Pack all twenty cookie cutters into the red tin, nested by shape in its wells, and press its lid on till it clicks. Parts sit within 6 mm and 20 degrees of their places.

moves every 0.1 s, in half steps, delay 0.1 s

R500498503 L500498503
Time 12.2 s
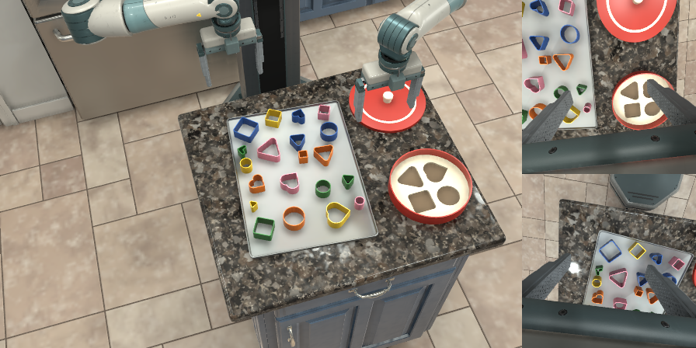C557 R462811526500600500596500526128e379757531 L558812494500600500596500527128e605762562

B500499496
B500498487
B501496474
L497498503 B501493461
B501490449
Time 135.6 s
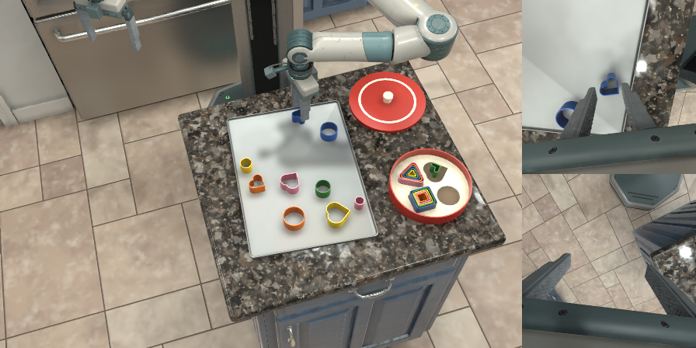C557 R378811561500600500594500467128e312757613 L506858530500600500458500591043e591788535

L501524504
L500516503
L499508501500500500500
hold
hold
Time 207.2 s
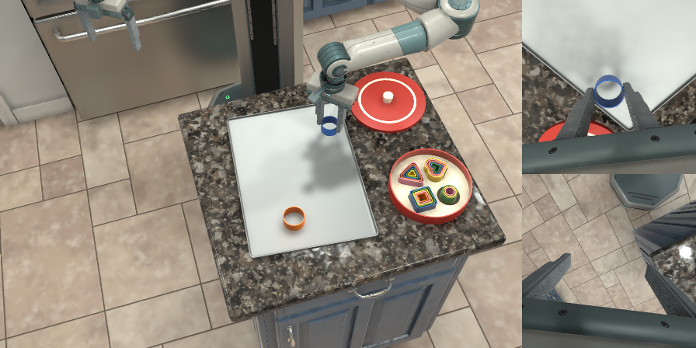C557 R378811561500600500594500467128e312757613 L527853515500600500413500548049e605783548

L569474452
L591484438
L605490426
L613494421
L615496419
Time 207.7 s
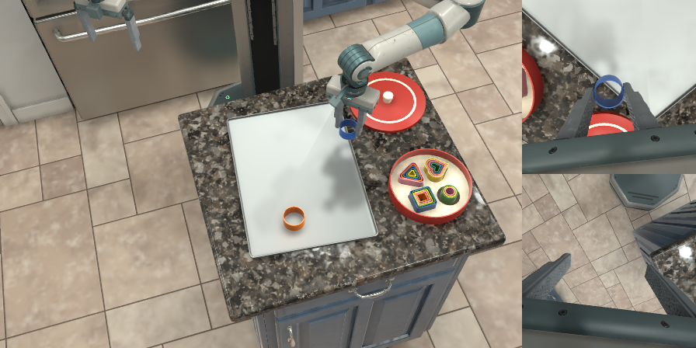C557 R378811561500600500594500467128e312757613 L538848507499600501413499549049e610780554

L618498419e513490518
L618498419e507490510
L618498419
L616498418
L616498418
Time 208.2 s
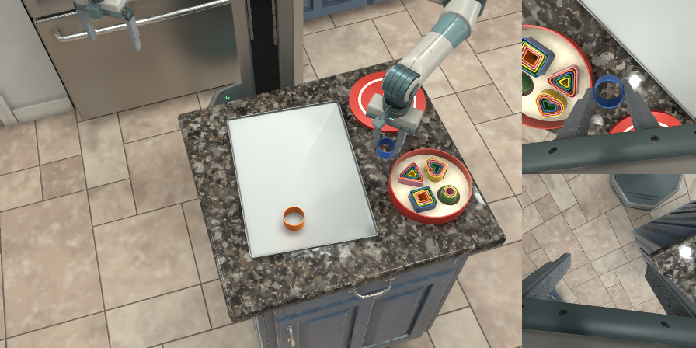C557 R378811561500600500594500467128e312757613 L565847488499600501413498548049e613778558

L616498418
L616500418
L613504421
L601510428
L587514439
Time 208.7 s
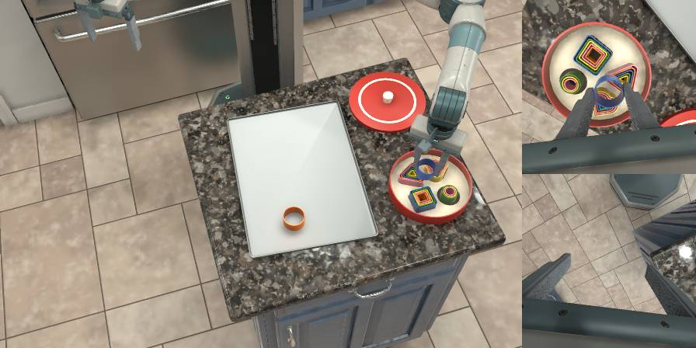C557 R378811561500600500594500467128e312757613 L587848472499600501413498548049e609780553

L563516455
L542514471
L522508486497500497500
hold
hold
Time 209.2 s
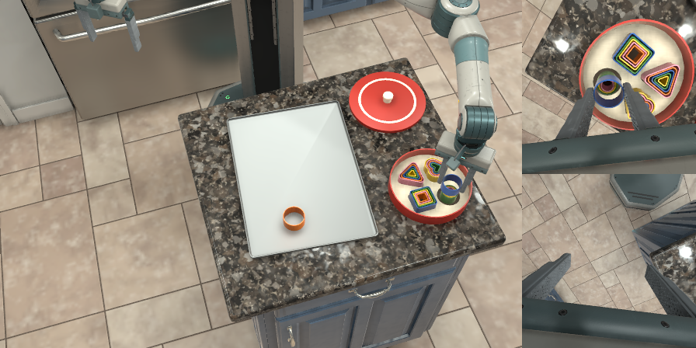C557 R378811561500600500594500467128e312757613 L602851461499600501413499548049e604782547

hold
L499498501
hold
L499502501
L497510503500498500500
L497520503
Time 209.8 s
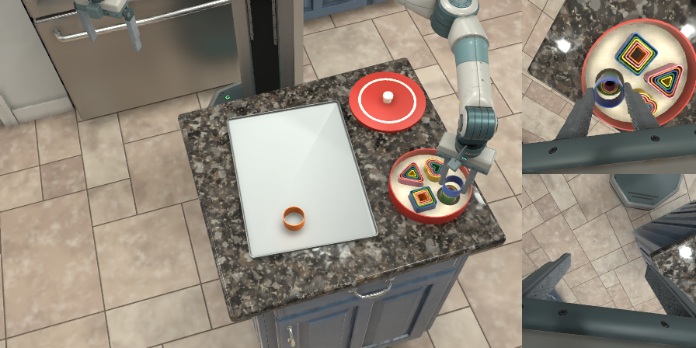C557 R378811561500600500594500467128e312757613 L603852461500600500413500548049e603782546

L497530503
L497538503
L497540503
L497536503
L497526503
